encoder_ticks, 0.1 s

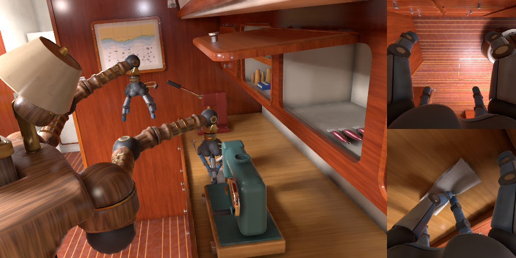R joints -52 94 87 72 88 94 28, 794 -14 904, 0 0 -100, -67 75 0, 0, tips 0 -11 182, 130 0 169, 0 6 182, -130 0 171. L joints 48 111 -81 59 104 -108 105, 780 468 1148, 0 0 -100, 0 -100 0, 195, tips 0 110 179, 110 0 179, 0 -110 179, -110 0 179. Torso joints 152. Camera -249 -853 1618, 70 63 -34, 65 -76 -8
1458,3112,3036,2865,3048,3118,2369,0,0,-11,182,130,0,169,0,6,182,-130,0,171,2597,3311,1128,2717,3231,818,3237,195,0,110,179,110,0,179,0,-110,179,-110,0,179,152

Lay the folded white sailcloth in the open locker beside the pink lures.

1458,3111,3037,2864,3049,3118,2369,0,0,25,155,122,0,174,0,-43,143,-131,0,170,2597,3311,1128,2717,3231,818,3237,195,0,110,179,110,0,179,0,-110,179,-110,0,179,152
